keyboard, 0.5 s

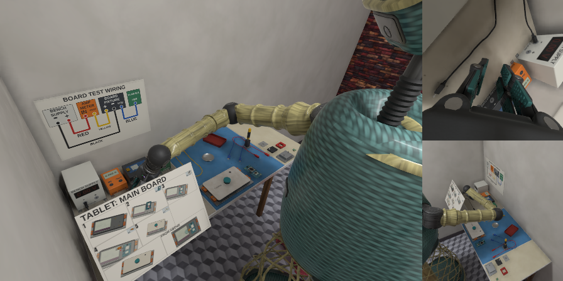R -290 752 653, -50 87 3, -80 -47 38, 29. Base. Camera 853, 3 59 81, 100 -4 0

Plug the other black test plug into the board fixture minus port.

> d75 f28 w23 k5 e21 l24
